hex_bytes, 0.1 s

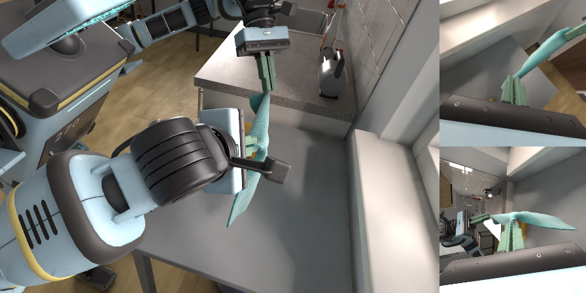R 74 302 342, 50 49 71, 12 78 -62, 3. L 133 299 541, 23 77 -59, -92 -2 -39, 2. Base. Camera 1437, 5 67 74, 100 -8 0

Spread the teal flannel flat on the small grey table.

800800800800800800FF0800800800800800800FFD800800800
